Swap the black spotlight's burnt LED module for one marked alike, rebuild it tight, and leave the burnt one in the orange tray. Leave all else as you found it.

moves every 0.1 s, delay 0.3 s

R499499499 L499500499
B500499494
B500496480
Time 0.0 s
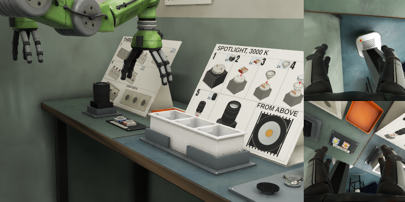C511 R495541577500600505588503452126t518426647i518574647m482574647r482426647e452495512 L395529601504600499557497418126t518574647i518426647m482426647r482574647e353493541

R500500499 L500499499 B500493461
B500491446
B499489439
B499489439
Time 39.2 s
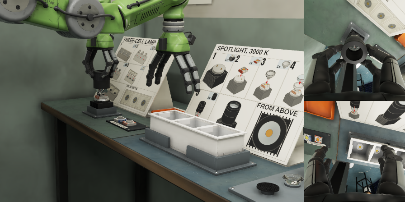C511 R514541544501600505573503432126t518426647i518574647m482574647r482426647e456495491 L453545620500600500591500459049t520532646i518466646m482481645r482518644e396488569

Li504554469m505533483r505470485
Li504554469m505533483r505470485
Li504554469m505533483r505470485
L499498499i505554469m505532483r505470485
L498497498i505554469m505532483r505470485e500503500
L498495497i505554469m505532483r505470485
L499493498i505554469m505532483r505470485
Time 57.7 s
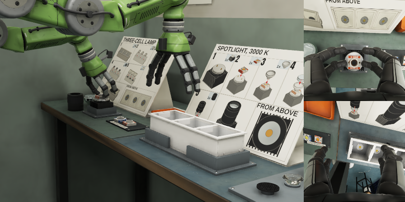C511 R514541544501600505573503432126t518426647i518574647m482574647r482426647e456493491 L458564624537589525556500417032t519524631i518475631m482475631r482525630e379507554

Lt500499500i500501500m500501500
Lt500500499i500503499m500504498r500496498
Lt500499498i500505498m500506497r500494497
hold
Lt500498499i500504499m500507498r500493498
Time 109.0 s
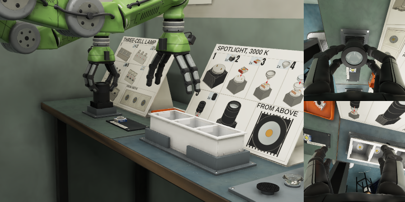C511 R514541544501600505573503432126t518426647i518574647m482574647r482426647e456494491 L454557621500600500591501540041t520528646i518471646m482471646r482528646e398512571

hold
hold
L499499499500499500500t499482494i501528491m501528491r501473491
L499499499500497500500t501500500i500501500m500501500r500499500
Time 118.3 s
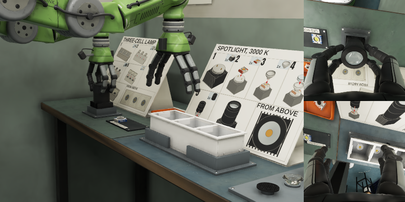C511 R514541544501600505573503432126t518426647i518574647m482574647r482426647e456494491 L454558622500600500438501578053t521534646i518465646m482466646r482533646e397503570

hold
L499495499
L499486499
L499478499501499499500
L499476499502496496500
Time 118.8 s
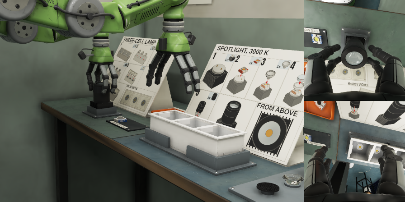C511 R514541544501600505573503432126t518426647i518574647m482574647r482426647e456494491 L454558622500600500438501578067t519542646i518458646m482458646r482541646e397503570

L498477498503492494500
L498479498504488491500
L497481498505487490500
L497483497506486489500
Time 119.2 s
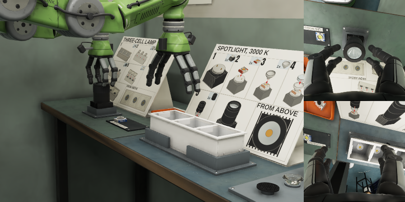C511 R514541544501600505573503432126t518426647i518574647m482574647r482426647e456494491 L454550621504600502435501576067t519542646i518458646m482459646r482541646e395501569

L496482497506486489500
L496483496506486489500
L495484495505487490500
L494485494505487490500
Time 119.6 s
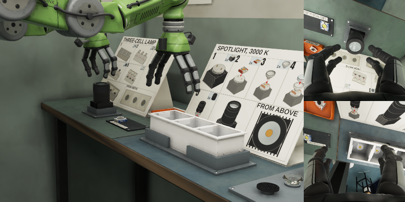C511 R514541544501600505573503432126t518426647i518574647m482574647r482426647e456494491 L454542621517598511422506563067t519542646i518458646m482459646r482541646e388502562

L493487493505488491500
L493491493504491493500
L494495495503494495500
hold
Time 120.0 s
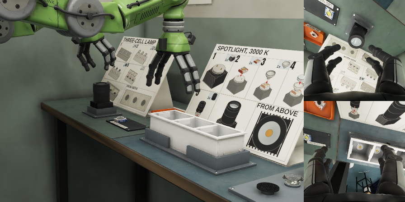C511 R514541544501600505573503432126t518426647i518574647m482574647r482426647e456494491 L452535620528593523413514548067t519542646i518458646m482459646r482541646e380503555

hold
hold
hold
hold
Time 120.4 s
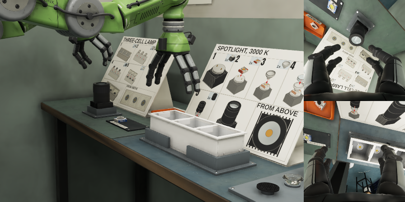C511 R514541544501600505573503432126t518426647i518574647m482574647r482426647e456494491 L450534618531591529411518542067t519542646i518458646m482459646r482541646e377504552

hold
hold
hold
hold
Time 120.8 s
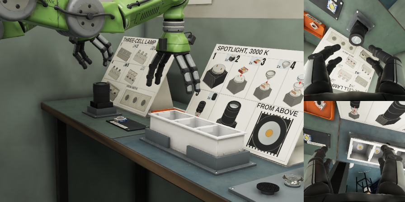C511 R514541544501600505573503432126t518426647i518574647m482574647r482426647e456494491 L451534618531591528411517542067t519542646i518458646m482459646r482541646e377504552

hold
hold
hold
hold
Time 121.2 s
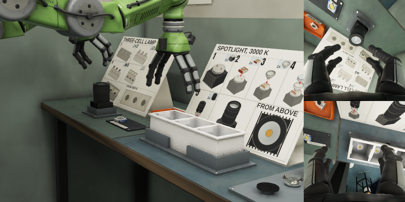C511 R514541544501600505573503432126t518426647i518574647m482574647r482426647e456494491 L451534618531591528411517542067t519542646i518458646m482459646r482541646e377504552

hold
hold
hold
hold
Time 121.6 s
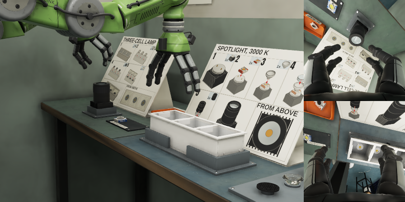C511 R514541544501600505573503432126t518426647i518574647m482574647r482426647e456494491 L451534618531591528411517542067t519542646i518458646m482459646r482541646e377504552

done
